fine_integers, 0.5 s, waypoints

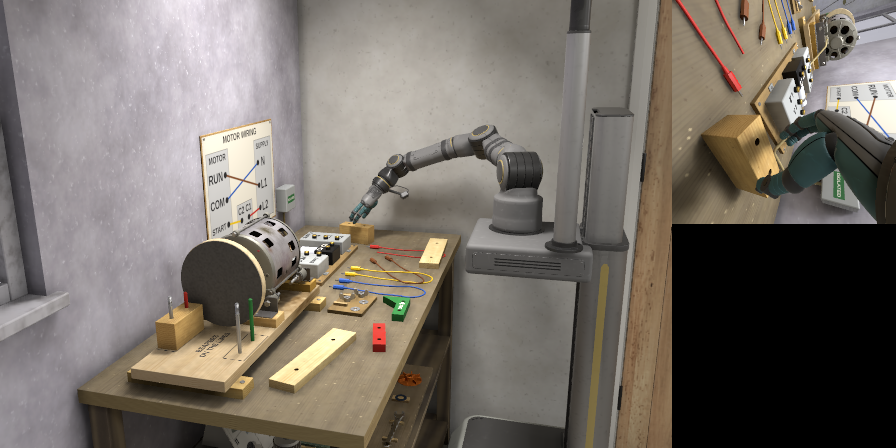R 574 -223 83, 52 -13 -84, 24 97 0, 56, tips 13 5 105, 18 74 105, 4 74 105. Base. Camera -4 1763 612, 31 -92 -26, -95 -31 -2
57425,-22332,8323,3110,25550,-865,5648,1299,517,10467,1794,7402,10541,351,7448,10514,0,0,0

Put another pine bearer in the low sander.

57565,-22318,5331,3115,25545,-877,5301,1296,672,10483,1749,7204,10548,354,7199,10517,-2,-21,0
